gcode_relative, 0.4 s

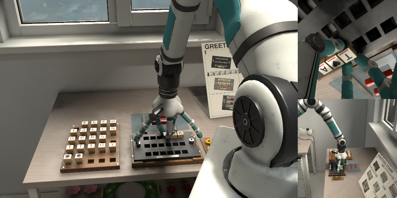R 369 -392 776, 0 0 -100, 48 -87 0, 25, tips 0 -21 147, 105 -34 135, 11 16 146, -12 16 146, -105 -34 135. Base. Camera 100 367 1350, 35 -80 -48, -92 -40 -1

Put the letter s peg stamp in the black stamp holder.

G91 G1 X0.1 Y-1.0 Z9.2 A0.0 B0.0 C0.0 S30.2
M100 (thumb) 0.0 -2.2 0.0
M100 (middle) 1.1 1.7 -0.1
M100 (ring) -1.6 2.8 -0.2
